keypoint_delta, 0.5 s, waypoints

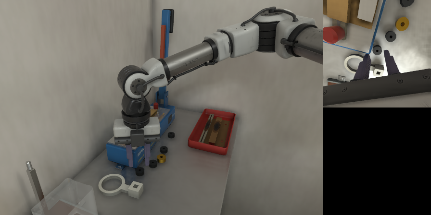R -62 379 461, 0 100 0, 99 0 13, 32. Base. Camera 428, 0 43 90, 100 0 0

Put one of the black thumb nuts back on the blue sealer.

R501533500499501500499501500 B500500500
